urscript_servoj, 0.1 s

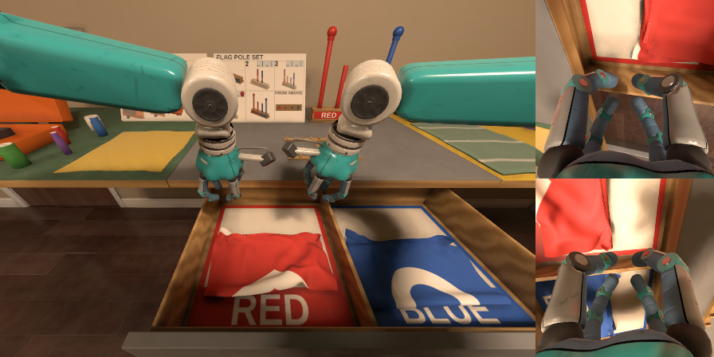R joints 57 35 -68 96 56 -76 115, 470 -114 847, 19 10 -98, 70 -71 6, 25, tips 0 -20 123, 20 0 123, 0 19 123, -19 0 123. L joints 69 28 -82 91 60 -81 124, 467 97 848, 21 11 -97, -69 -69 -22, 26, tips 0 20 123, 20 0 123, 0 -20 123, -20 0 123. Torso joints 495. Base. Head 0 36. Camera 164 0 1104, 81 0 -59, 0 -100 0
servoj([0.9921, 0.6142, -1.1850, 1.6743, 0.9821, -1.3321, 2.0126]) # right
rq_move(203) # right
set_thumb([0.000, -0.020, 0.123]) # right
set_index([0.020, 0.000, 0.123]) # right
set_middle([0.000, 0.019, 0.123]) # right
set_ring([-0.019, 0.000, 0.123]) # right
servoj([1.2106, 0.4938, -1.4293, 1.5832, 1.0390, -1.4077, 2.1708]) # left
rq_move(202) # left
set_thumb([0.000, 0.020, 0.123]) # left
set_index([0.020, 0.000, 0.123]) # left
set_middle([0.000, -0.020, 0.123]) # left
set_ring([-0.020, 0.000, 0.123]) # left
set_torso([0.495])
set_base([0.000, 0.000, 0.0000])
set_head([0.0001, 0.6286])

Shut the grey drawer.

servoj([0.9544, 0.5958, -1.1517, 1.6616, 0.9521, -1.3490, 1.9885]) # right
set_middle([0.000, 0.020, 0.123]) # right
set_ring([-0.020, 0.000, 0.123]) # right
servoj([1.1646, 0.4809, -1.3883, 1.5706, 0.9992, -1.4321, 2.1462]) # left
set_ring([-0.021, 0.000, 0.123]) # left
set_torso([0.520])
set_base([0.000, 0.000, -0.0005])
